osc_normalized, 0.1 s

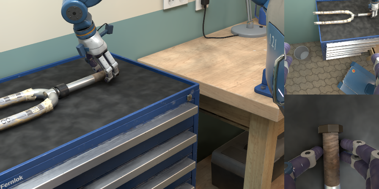R 540 -474 986, -26 -26 -93, -71 70 0, 27, tips 0 -23 145, 12 22 146, -12 20 146. L 571 193 1415, 35 -58 -74, -83 -55 4, 126, tips 0 75 145, 12 -74 147, -12 -74 147. Camera 400 717 1474, 2 -91 -42, -100 -2 -2

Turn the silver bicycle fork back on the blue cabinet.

[0.000, 0.000, 0.000, 0.000, 0.000, 0.000, 0.33, 0.000, 0.012, 0.000, 0.000, 0.000, 0.000, 0.000, 0.000, 0.000, 0.000, 0.000, 0.000, 0.000, 0.000, 0.000, -1.00, 0.000, 0.000, 0.000, 0.000, 0.000, 0.000, 0.000, 0.000, 0.000]
